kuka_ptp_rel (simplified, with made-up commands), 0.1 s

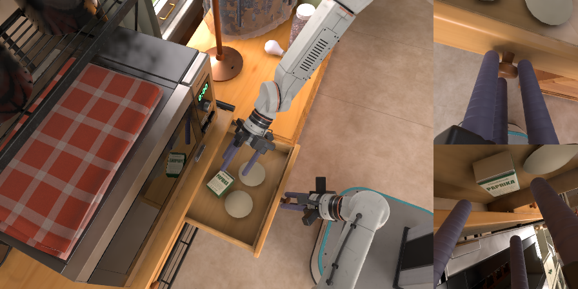R joints 104 13 40 91 -129 8 19, 649 102 179, 25 71 -66, -93 -2 -37, 79. L joints 68 45 60 134 -33 103 109, 455 123 119, 72 0 -69, 35 -87 36, 28. Torso joints 726. Camera 481 426 1047, 25 -38 -89, -91 -42 -7

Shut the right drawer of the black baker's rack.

R: PTP_REL {A1 2.08, A2 2.81, A3 -1.53, A4 2.63, A5 -1.19, A6 1.10, A7 -0.46}
R: GRIP(84.2)
L: PTP_REL {A1 0.05, A2 0.04, A3 0.02, A4 0.07, A5 0.05, A6 0.01, A7 -0.03}
L: GRIP(15.6)
